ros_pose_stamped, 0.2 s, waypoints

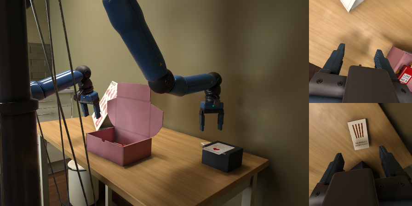R 564 -430 107, 0 -3 -100, 60 -80 2, 80. L 399 143 128, 27 0 -96, 0 -100 0, 67. Base. Camera -511 -658 390, 89 43 -16, 44 -90 3
right_pose: {position: {x: 0.5643, y: -0.4303, z: 0.1068}, orientation: {x: 0.949, y: 0.314, z: -0.004, w: 0.012}}
right_gripper: {position: 0.0796}
left_pose: {position: {x: 0.3986, y: 0.1431, z: 0.1275}, orientation: {x: -0.990, y: 0.003, z: -0.138, w: 0.001}}
left_gripper: {position: 0.0671}
base: {forward: 0.0000, left: 0.0000, turn_left: 0.000}

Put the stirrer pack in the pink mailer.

right_pose: {position: {x: 0.5698, y: -0.4284, z: 0.0685}, orientation: {x: 0.949, y: 0.314, z: 0.000, w: 0.004}}
left_pose: {position: {x: 0.3994, y: 0.1429, z: 0.1272}, orientation: {x: -0.991, y: 0.003, z: -0.137, w: 0.002}}
base: {forward: -0.0001, left: 0.0000, turn_left: 0.000}
